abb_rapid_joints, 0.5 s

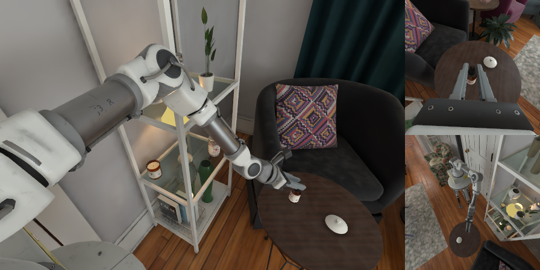R joints -12 83 -34 88 -141 23 24, 631 -256 764, 56 -61 -57, -74 -67 0, 20. Torso joints 342. Camera 113 -212 1304, 67 43 -61, 52 -85 -4
MoveAbsJ [-12.5,82.8,-34.0,88.1,-140.8,23.3,24.0], vmax, fine, tool0;
g_MoveTo 19.6;
Set_torso [342.1];

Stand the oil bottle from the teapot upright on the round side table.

MoveAbsJ [-10.4,84.3,-34.2,85.1,-141.6,22.5,24.1], vmax, fine, tool0;
g_MoveTo 0.0;
Set_torso [340.1];
